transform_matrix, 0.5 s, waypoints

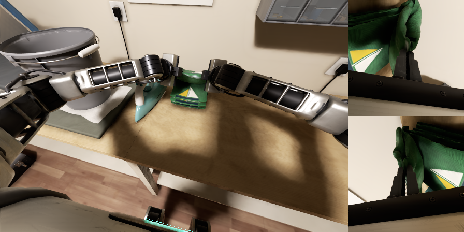R 615 -26 142, 84 21 -49, -51 2 -86, 5. L 615 95 144, 82 -28 -50, 51 -3 86, 3. Base. Head 12 49. Camera 116 16 429, 64 14 -76, 21 -98 0
right matrix: 0.168 -0.509 0.844 0.615 -0.978 0.023 0.209 -0.026 -0.126 -0.860 -0.494 0.142; gripper: 0.005
left matrix: 0.255 0.510 0.821 0.615 0.959 -0.026 -0.282 0.095 -0.123 0.860 -0.496 0.144; gripper: 0.003
base: 0.000 0.000 0.000
head: 0.209 0.856

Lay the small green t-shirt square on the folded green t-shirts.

right matrix: 0.172 -0.540 0.824 0.590 -0.976 0.019 0.217 -0.024 -0.133 -0.842 -0.524 0.119; gripper: 0.000
left matrix: 0.237 0.545 0.804 0.590 0.963 -0.024 -0.268 0.097 -0.126 0.838 -0.530 0.122; gripper: 0.000
head: 0.209 0.857
